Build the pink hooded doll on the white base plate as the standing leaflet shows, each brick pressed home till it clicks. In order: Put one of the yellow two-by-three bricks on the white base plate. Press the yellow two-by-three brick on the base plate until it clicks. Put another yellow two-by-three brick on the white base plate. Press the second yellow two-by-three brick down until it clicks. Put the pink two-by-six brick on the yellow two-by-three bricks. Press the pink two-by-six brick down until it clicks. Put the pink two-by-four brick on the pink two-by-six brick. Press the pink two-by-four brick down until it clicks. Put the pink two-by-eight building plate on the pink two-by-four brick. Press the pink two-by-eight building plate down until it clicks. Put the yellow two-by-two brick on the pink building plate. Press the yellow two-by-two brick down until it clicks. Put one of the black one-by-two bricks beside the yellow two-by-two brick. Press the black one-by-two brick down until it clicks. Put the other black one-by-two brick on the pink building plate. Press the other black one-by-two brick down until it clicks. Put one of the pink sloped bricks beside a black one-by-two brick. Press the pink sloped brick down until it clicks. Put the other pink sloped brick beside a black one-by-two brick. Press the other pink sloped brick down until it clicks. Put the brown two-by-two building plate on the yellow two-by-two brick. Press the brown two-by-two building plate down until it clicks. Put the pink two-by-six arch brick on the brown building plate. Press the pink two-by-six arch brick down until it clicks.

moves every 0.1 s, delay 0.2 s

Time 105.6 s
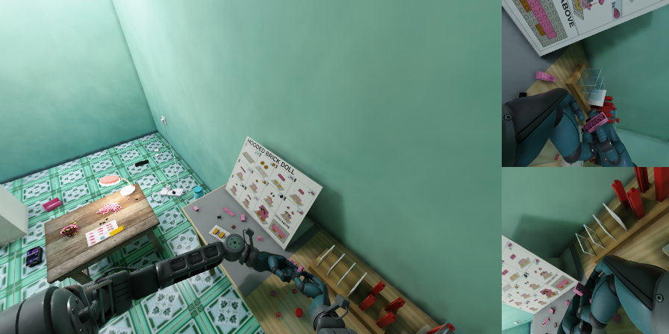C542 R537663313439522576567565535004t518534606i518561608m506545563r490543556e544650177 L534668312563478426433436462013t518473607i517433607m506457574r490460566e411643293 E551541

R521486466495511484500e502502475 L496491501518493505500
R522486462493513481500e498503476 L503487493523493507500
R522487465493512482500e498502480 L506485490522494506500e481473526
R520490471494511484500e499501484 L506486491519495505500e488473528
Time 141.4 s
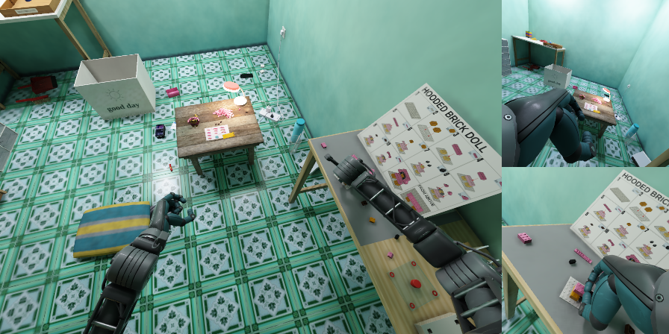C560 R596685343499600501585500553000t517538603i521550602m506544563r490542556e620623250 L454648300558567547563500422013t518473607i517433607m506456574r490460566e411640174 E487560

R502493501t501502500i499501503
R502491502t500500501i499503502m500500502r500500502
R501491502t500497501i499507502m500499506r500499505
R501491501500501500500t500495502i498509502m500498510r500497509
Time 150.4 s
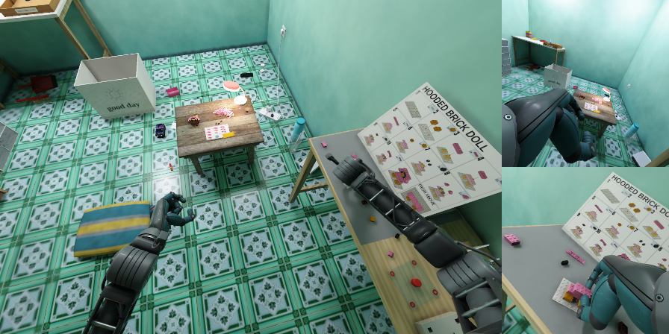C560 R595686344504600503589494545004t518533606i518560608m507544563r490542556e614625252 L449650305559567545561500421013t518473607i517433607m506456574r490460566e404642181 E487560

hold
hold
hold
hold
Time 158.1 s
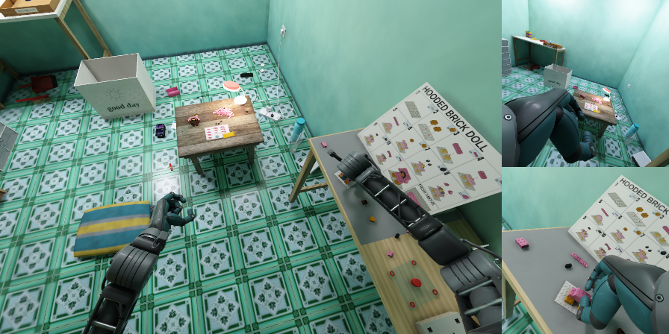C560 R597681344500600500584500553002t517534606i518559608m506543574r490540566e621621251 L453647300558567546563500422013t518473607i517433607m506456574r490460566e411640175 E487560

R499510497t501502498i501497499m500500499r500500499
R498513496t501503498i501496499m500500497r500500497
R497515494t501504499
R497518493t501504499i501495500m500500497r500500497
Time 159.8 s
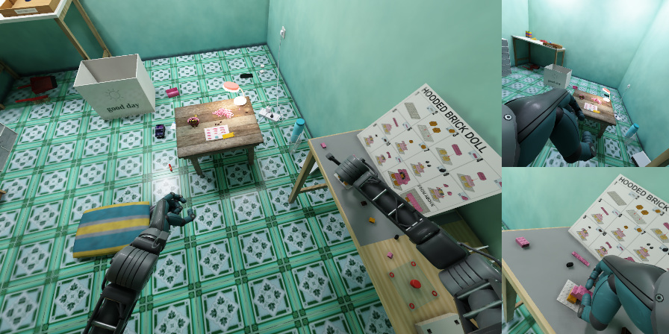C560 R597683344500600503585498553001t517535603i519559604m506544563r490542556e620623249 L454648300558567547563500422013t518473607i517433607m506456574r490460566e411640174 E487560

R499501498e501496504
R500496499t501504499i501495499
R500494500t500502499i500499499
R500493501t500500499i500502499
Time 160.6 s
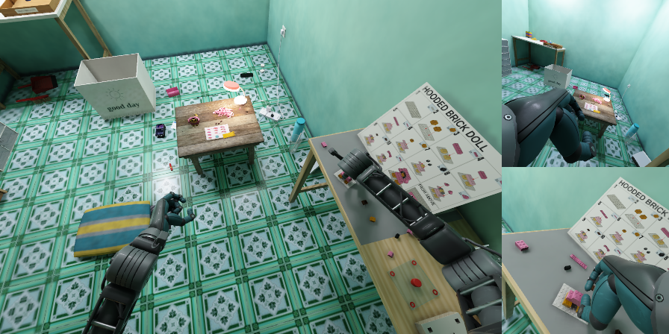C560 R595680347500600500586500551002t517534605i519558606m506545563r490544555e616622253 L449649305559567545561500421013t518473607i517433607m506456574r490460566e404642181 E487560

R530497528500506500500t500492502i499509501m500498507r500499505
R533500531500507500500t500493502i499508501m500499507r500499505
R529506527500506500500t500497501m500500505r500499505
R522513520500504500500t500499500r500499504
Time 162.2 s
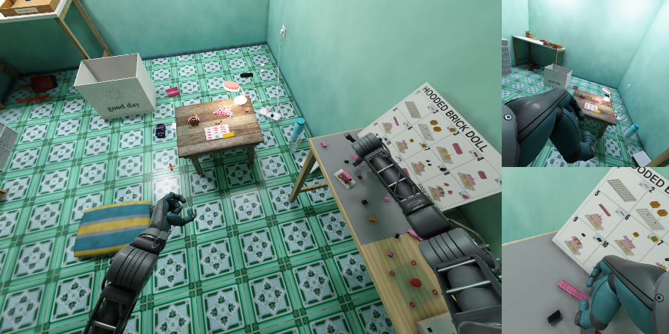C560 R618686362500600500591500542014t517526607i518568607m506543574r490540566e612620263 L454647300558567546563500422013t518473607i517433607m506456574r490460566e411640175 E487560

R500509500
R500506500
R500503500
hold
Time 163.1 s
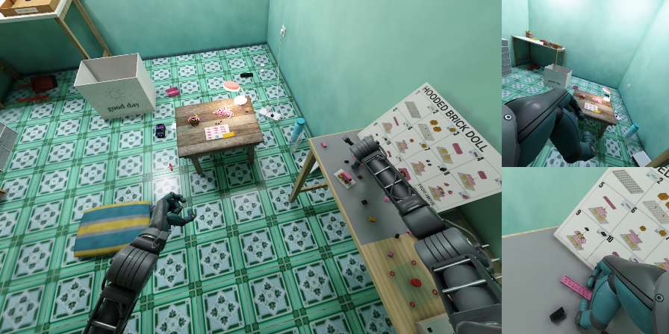C560 R618690362500600500591500542014t517526606i517567607m506543574r490540566e611621263 L454648300558567546563500422013t518473607i517433607m506456574r490460566e411640175 E487560

R500500500
R500498500i499501501
R500498500t500501500
Ri500501500
Rt500505500i501495500
Rt500505500
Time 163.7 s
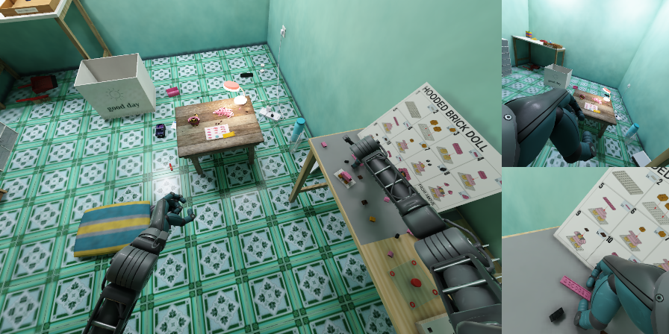C560 R618689362500600500591500542015t518526606i517568608m506543574r490540566e611621263 L454647300558567546563500422013t518473607i517433607m506456574r490460566e411640175 E487560

Ri501495500
Ri501494500
Rt500501500i500495500
Rt500502500i500495500
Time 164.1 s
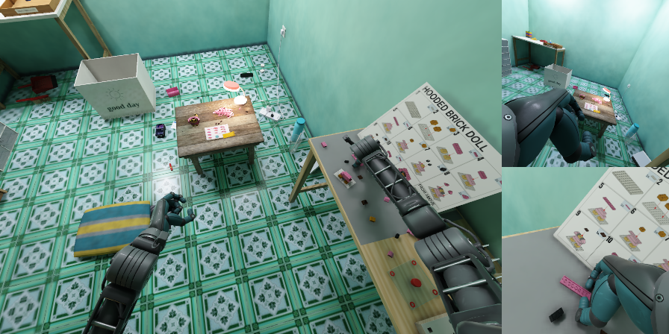C560 R618689362500600500591500542007t518531606i518562608m506543574r490540566e611621263 L454647300558567546563500422013t518473607i517433607m506456574r490460566e411640175 E487560

Rt500503500i500494500
Ri501494500
Rt500501499i500498498
R500501500t500504497i501496496m500500498r500500498
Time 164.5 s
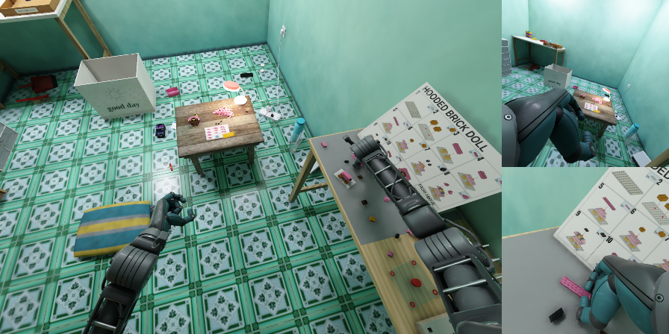C560 R618689362500600500591500542004t517531607i518558609m506543574r490540566e611621263 L454647300558567546563500422013t518473607i517433607m506456574r490460566e411640175 E487560

Rt500507496i501494495m500500497r500500497
Ri501494496m500500497
Rt500505497m500500497r500500497
Rt501505497m500500497r500500497
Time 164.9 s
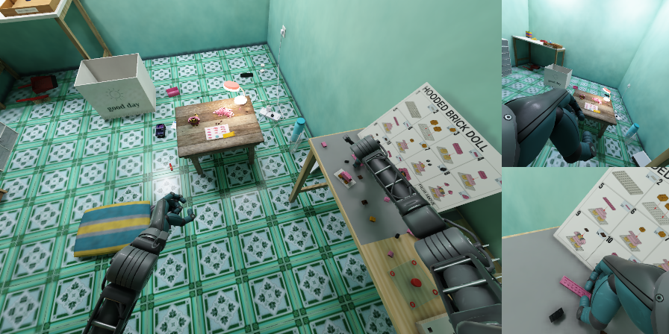C560 R618689362500600500591500542003t517532607i518559608m506543571r490540563e611621263 L453648300558567546563500422013t518473607i517433607m506456574r490460566e411640175 E487560

Rm500500497
R500499500m500500497r500501497
R500492500
R498485499m500500497r500501497e509494498
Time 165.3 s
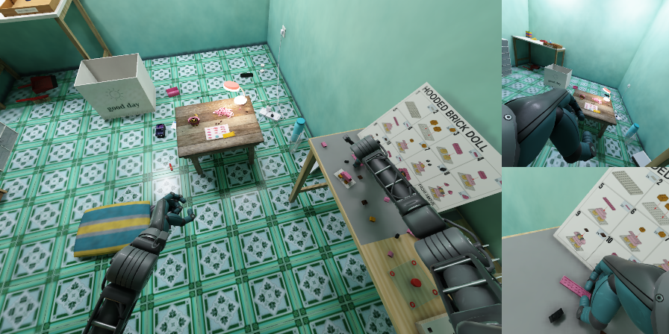C560 R618689362500600500591500542004t518532607i518559608m507543568r490540560e611621263 L454648300558567546563500422013t518473607i517433607m506456574r490460566e411640175 E487560

R488479497502498502500
R476477494503497504500
R464477490504496505500m500501498r500501498
R456478487505495506500
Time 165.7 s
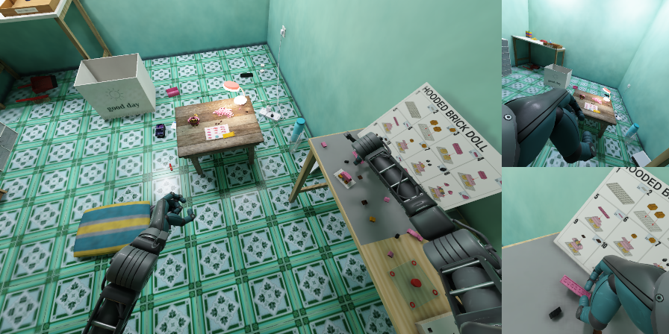C560 R609683362497600502591501542004t518532607i518558608m507543565r490541557e610621262 L449650305559567545561500421013t518473607i517433607m506456574r490460566e404642181 E487560

R453479486506495507500
R452480487506494507500
R451481487506494507500e502503492
R451482487506495507500
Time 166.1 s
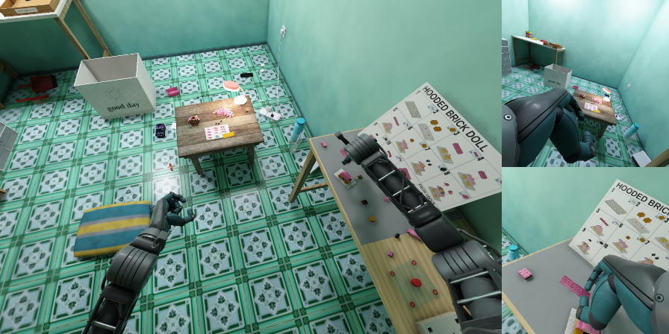C560 R589673357488599511587506549004t518532607i518558608m507544563r490542556e613623256 L449650305559567545561500421013t518473607i517433607m506456574r490460566e404642181 E487560

R452483486507495507500
R451484486507494507500
R450485486507494506500
R450486487507495506500e490509499
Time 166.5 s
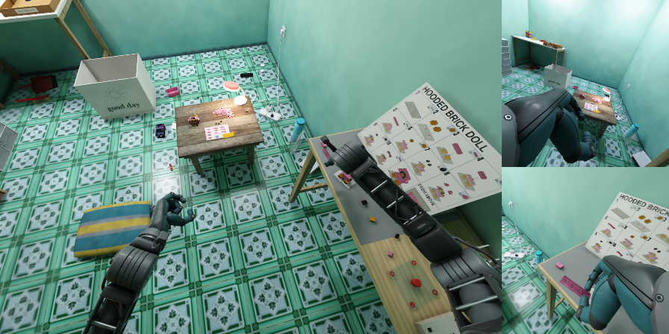C560 R571663349476595519581508559004t518532607i518558608m507544563r490542556e617624252 L454648300558567546563500422013t518473607i517433607m506456574r490460566e411640175 E487560

R450487486507495507500
R450487486507495507500
R450489486508495506500
R450489486508494506500e483511500
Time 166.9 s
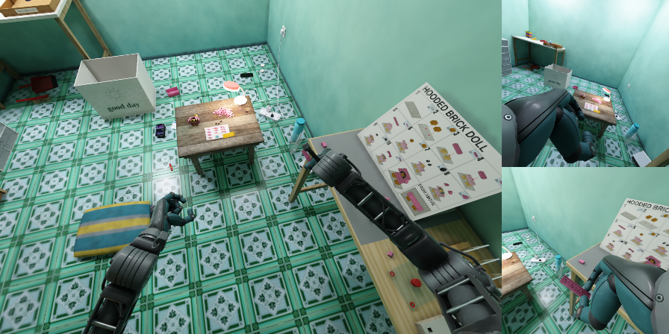C560 R549657343466590526575509566004t518532607i518558608m507544563r490542556e611629251 L454648300558567546563500422013t518473607i517433607m506456574r490460566e411640175 E487560

R449490486508494506500t499506496i501494497m500501499r500501500e482510501
R449491486508495506500e479512501
R449492486508495506500e476513500
R449493486508495506500e475512499
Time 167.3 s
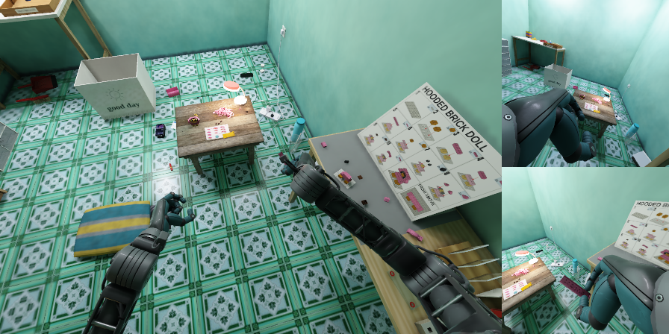C560 R526652337456583534569507572004t518532607i518559608m507545563r490543556e603634251 L454648300558567546563500422013t518473607i517433607m506456574r490460566e411640175 E487560

R449494486509495506500e474511499
R449495486509495506500e474510499
R454497487508496505500e475509498
R460498489507497505500e478507498
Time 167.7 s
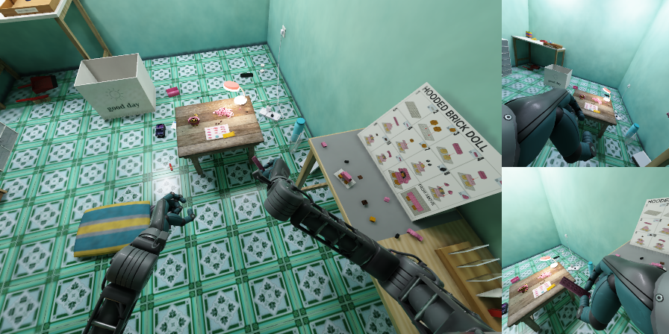C560 R504649330446574540563503578004t518533607i518559608m507545563r490543556e592639251 L454648300558567546563500422013t518473607i517433607m506456574r490460566e411640175 E487560

R471498492505497504500
R481499495504498502500
R490500498502499501500
hold
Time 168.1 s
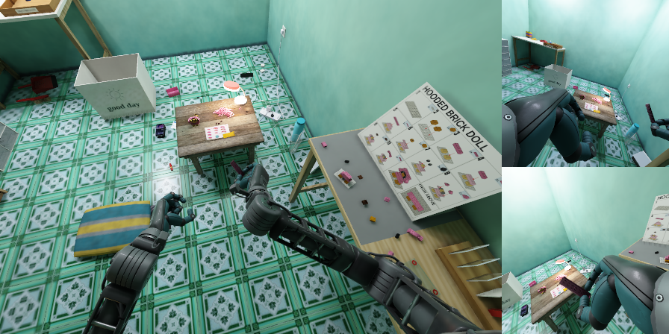C560 R486650331442567545561500579004t518533607i518559608m507545562r490543556e578644253 L449650305559567545561500421013t518473607i517433607m506456574r490460566e404642181 E487560

R500500500
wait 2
B500500497
B500500491
B500500483
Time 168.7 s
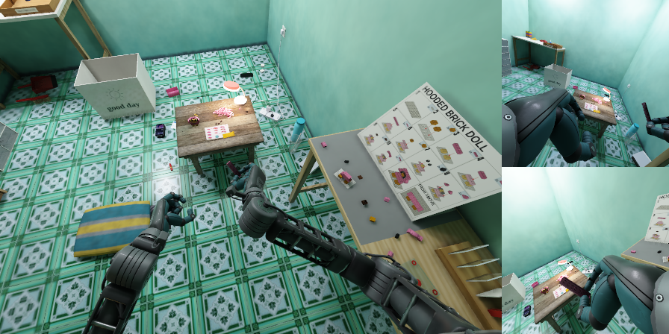C560 R485650331441567546561500579004t518533607i518559608m507545562r490543556e578644252 L449650305559567545561500421013t518473607i517433607m506456574r490460566e404642182 E487560

B500500476
B500500470
B500500464
B500500457
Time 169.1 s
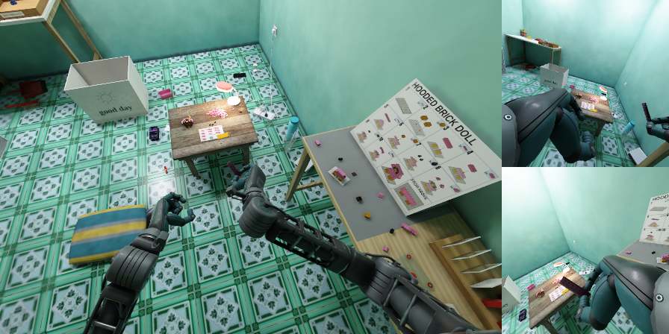C559 R490648329441567546561500579004t518533607i518559608m507545562r490543556e583641249 L453647303559567545561500421013t518473607i517433607m506456574r490460566e408640181 E487560

B500500451
B500500446
B500500441
B500500436
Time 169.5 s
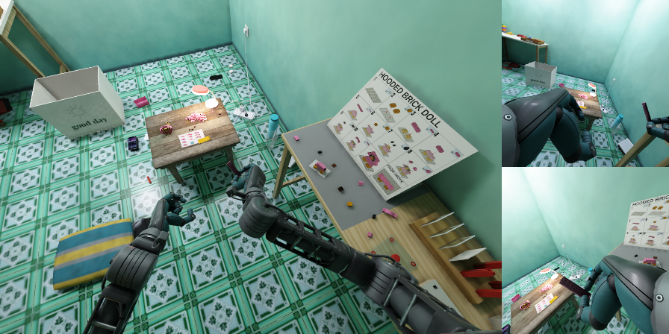C560 R495647330443567547564500577004t518533607i518559608m507545562r490543556e587641247 L458647306560567543558500419013t518473607i517433607m506456574r490460566e409639185 E487560

B500500432
B500499428
B500499425
B500500422
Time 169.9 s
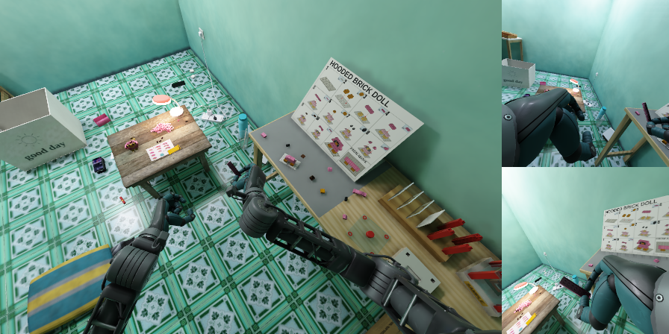C559 R497647329444567548565500576004t518533607i518559608m507545562r490543556e587641243 L460647306561567542557500418013t518473607i517433607m506456574r490460566e408639187 E487560

B500500419
B500500417
B500500416
B500500416
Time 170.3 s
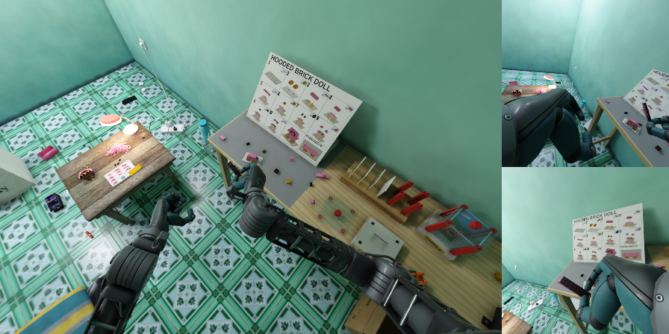C560 R497647329444567549566500575004t518533607i518559608m507545562r490543556e587641242 L460647305561567541556500417013t518473607i517433607m506456574r490460566e407639188 E487560

B500500416
B500500416
B500500417
B500500419
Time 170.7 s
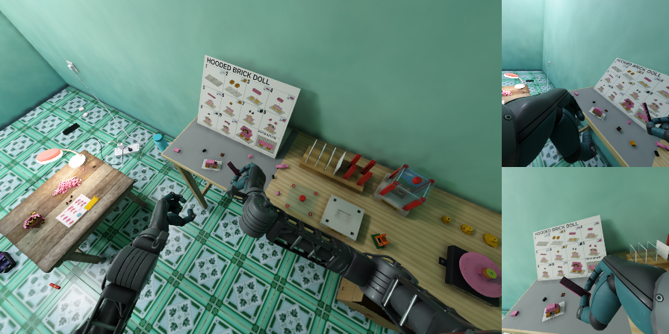C560 R501644326443567548564500577004t518533607i518559608m507545562r490543556e592638241 L464644302561567543558500418013t518473607i517433607m506456574r490460566e413636183 E487560

B500500421
B501500424
B501500427
B500499431
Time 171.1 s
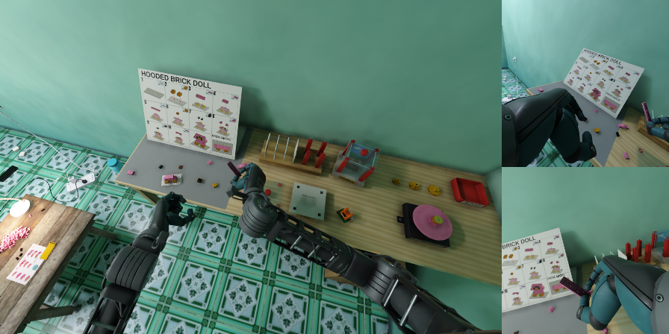C560 R495649329444567548565500576004t518533607i518559608m507545562r490543556e584643244 L457649305561567542557500418013t518473607i517433607m506456574r490460566e405641187 E487560

B500500435
B500500439
B500500444
B500500450
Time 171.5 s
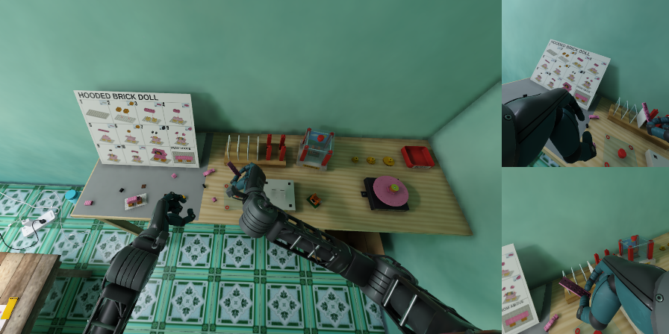C560 R494647330443567547564500577004t518533607i518559608m507545562r490543556e585641246 L457647305560567543558500419013t518473607i517433607m506456574r490460566e408639185 E487560

B500500456
B500500462
B500500468
B500500475
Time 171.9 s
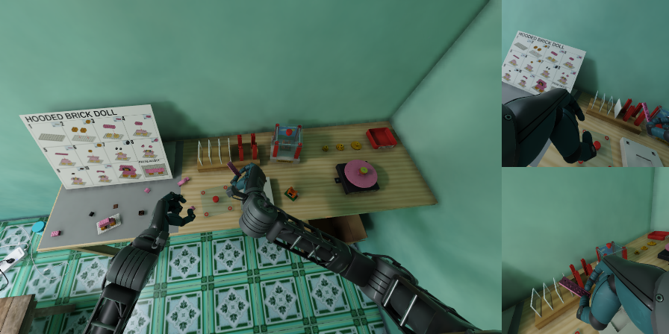C560 R493649329442567547563500578004t518533607i518559608m507545562r490543556e585643248 L457649304560567544559500419013t518473607i517433607m506456574r490460566e409641183 E487560

B500500482
B500500488
hold
hold
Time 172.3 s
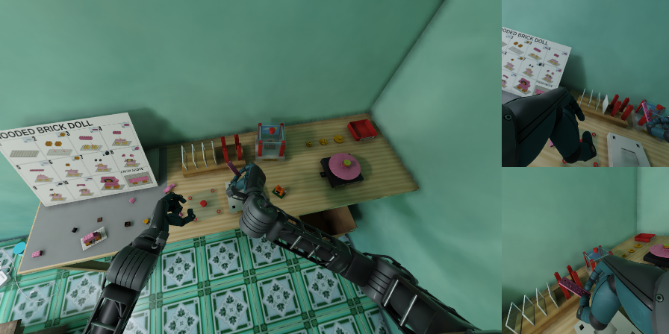C560 R490651328441567545561500579004t518533607i518559608m507545562r490543556e583644249 L454650302559567545561500421013t518473607i517433607m506456574r490460566e409643178 E487560

hold
R494499499499499503500 L495500502499500496500t500501500i500499500
R488499498497497506500 L489499505498500492500
R479499498495494509500 L480498508497501487500
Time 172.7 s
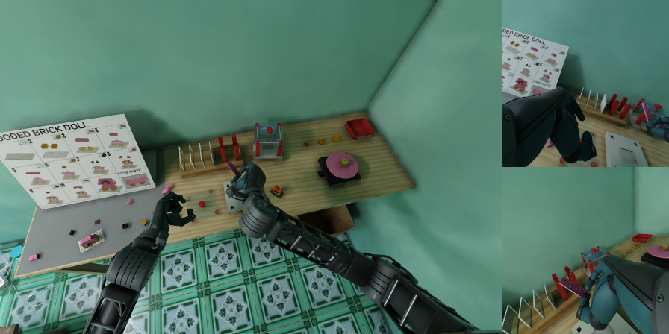C560 R489651328440567545560500580004t518533607i518559608m507545562r490543556e582645250 L453650301559567545562499421013t518473607i517433607m506456574r490460566e409642177 E487560

R472498497494492513500 L473498510496502483500
R464499496492490516500t500506496i501494498e489501502 L467498513495502478500
R459501494490489518500e488500504 L464499514494502475500
R456502495489488519500e486500505 L462501516493503474500
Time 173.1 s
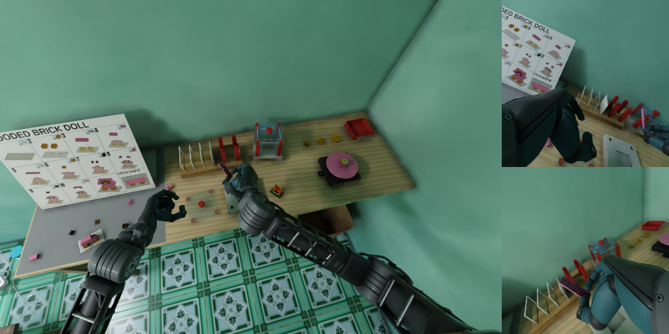C560 R478650326426559533551516585004t518533607i518559608m507545562r490543556e578645250 L444649305573555541558482421014t518474607i517433607m506456574r490460566e399637180 E487560

R456503495489487520500e485499505 L461502516492504474500
R455505495489487520500e486497509 L462503516491505474500
R455507495489486519500e490490520 L466505516492506475500
R455510494488486518500e488487525 L477505516493506478500
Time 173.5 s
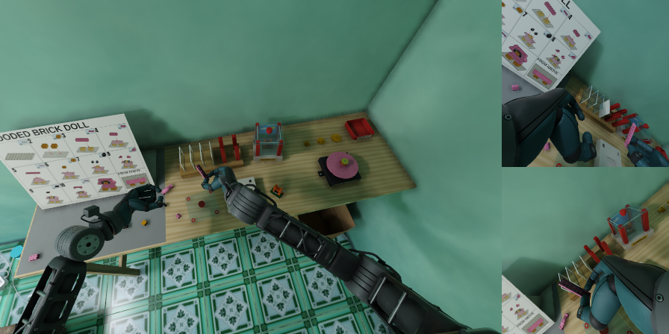C560 R458650323408538510527541587004t517533606i518560609m507545562r490543556e571645253 L428649312591527532542453422014t518474607i517433607m506456574r490460566e391630187 E487560

R457510495489486517500 L489505514494505482500
R461511495490487515500 L503504510496503490500
R467510496491489512500 L511502505498501496500
R476508497494492508500 L510501502
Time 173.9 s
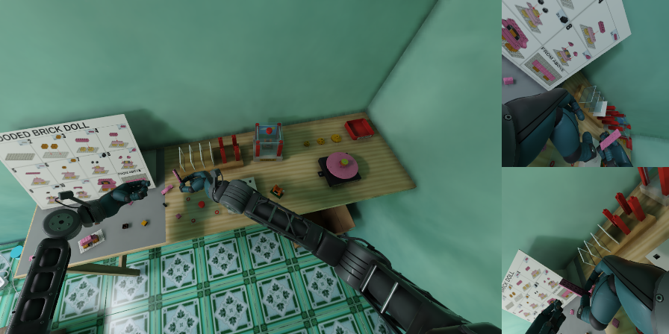C560 R437649321402513485495559581004t517533606i518560610m507545562r490543556e563635265 L418646320597501524519437425014t518474607i517432607m506456574r490460566e393629200 E487560

R484506498496495506500 L504500501500500500500
R492504499498497503500
R498502500 L500500499
Rt500504497i501492495
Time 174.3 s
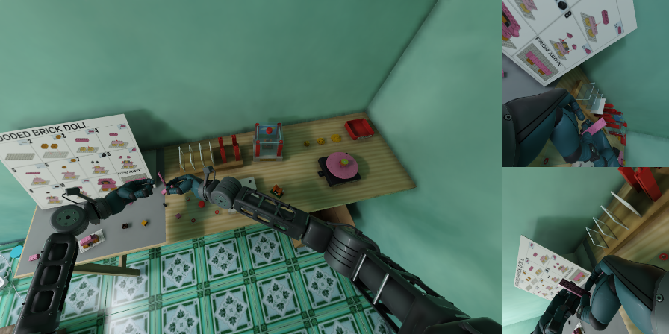C560 R427651320403499474480564574004t517533606i518560610m507545562r490543556e558631270 L421646321597500523517436425014t518474607i517432607m506456574r490460566e394630201 E487560

hold
hold
hold
L502501501500495500500
